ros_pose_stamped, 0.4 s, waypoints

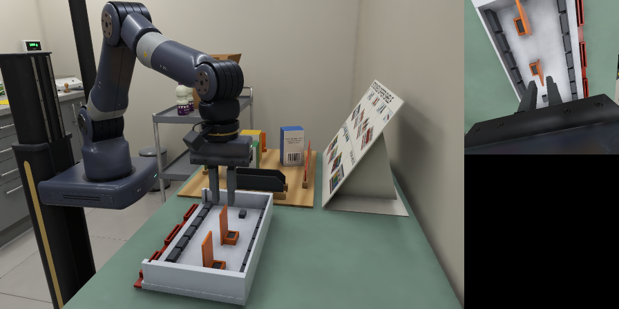R 523 -337 967, 0 -1 -100, -100 3 0, 20. Base. Camera 667 -911 1254, -20 93 -32, 98 20 -3
pose: {position: {x: 0.5232, y: -0.3365, z: 0.9672}, orientation: {x: 0.697, y: -0.717, z: 0.005, w: 0.005}}
gripper: {position: 0.0200}
base: {forward: 0.0000, left: 0.0000, turn_left: 0.000}

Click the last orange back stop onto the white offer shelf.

pose: {position: {x: 0.5229, y: -0.2430, z: 1.0005}, orientation: {x: 0.802, y: -0.598, z: 0.004, w: 0.001}}
gripper: {position: 0.0230}
